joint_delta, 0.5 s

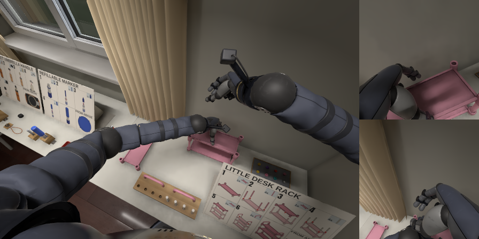R joints 62 35 -62 128 36 -85 106, 499 -21 487, 15 57 -81, 97 -26 0, 24, tips 15 27 124, 24 66 126, 7 66 125, -10 40 66, -22 39 60. L joints 46 11 -77 73 26 -44 64, 554 -88 176, -8 -31 -95, -97 24 0, 84, tips 15 2 125, 24 -96 126, 6 -99 125, -10 -40 66, -21 -39 59. Torso joints 854. Base. Camera 123 13 846, 59 10 -80, 18 -98 0

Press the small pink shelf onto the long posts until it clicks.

R500500500500500500500501t500500500r500500499l500501500 L516490494479500513502475t500483500i500513499m500514500r500500499l500500500 B500500500
